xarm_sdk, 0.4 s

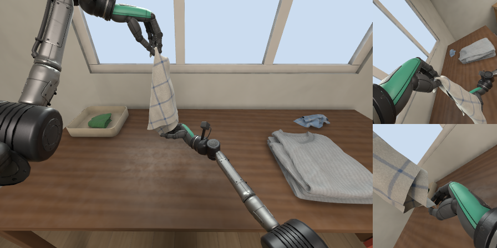R 627 95 953, 0 100 -9, 100 0 0, 16, tips 16 31 124, 21 63 125, 4 60 125, -13 60 122, -28 61 109. L 630 93 1275, 16 -35 -92, -38 84 -38, 0, tips 15 -39 125, 21 -54 125, 4 -51 127, -13 -47 121, -28 -49 110. Base. Head 0 32. Camera 122 0 1367, 81 0 -59, 0 -100 0
right.set_servo_cartesian([626.7, 94.7, 953.4, 179.5, -84.7, 90.2])
right.set_gripper_position(139)
right.move_thumb(15.5, 30.7, 124.5)
right.move_index(20.6, 63.0, 125.2)
right.move_middle(4.4, 59.8, 125.3)
right.move_ring(-12.6, 60.5, 121.5)
right.move_little(-27.5, 61.0, 109.1)
left.set_servo_cartesian([630.0, 93.1, 1275.5, -157.6, 0.3, -155.8])
left.set_gripper_position(0)
left.move_thumb(15.0, -38.5, 125.0)
left.move_index(21.0, -54.5, 125.5)
left.move_middle(4.1, -50.7, 126.8)
left.move_ring(-12.6, -46.8, 121.4)
left.move_little(-28.0, -48.9, 109.6)
base.move(0.0, 0.0, 0.0)
head.move(0.0, 32.0)

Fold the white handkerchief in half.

right.set_servo_cartesian([626.7, 94.7, 953.5, 179.5, -84.7, 90.3])
right.set_gripper_position(14)
right.move_thumb(15.0, 38.6, 124.5)
right.move_index(20.6, 56.1, 125.2)
right.move_middle(4.4, 51.7, 125.4)
right.move_ring(-12.6, 52.4, 121.6)
right.move_little(-27.7, 52.9, 109.2)
left.set_servo_cartesian([629.9, 93.1, 1275.5, -157.6, 0.3, -155.8])
left.move_thumb(16.6, -56.4, 118.4)
left.move_index(20.3, -46.1, 122.3)
left.move_middle(4.2, -44.5, 123.7)
left.move_ring(-12.5, -47.0, 121.1)
left.move_little(-27.9, -49.7, 109.5)
base.move(0.2, 0.0, 0.0)
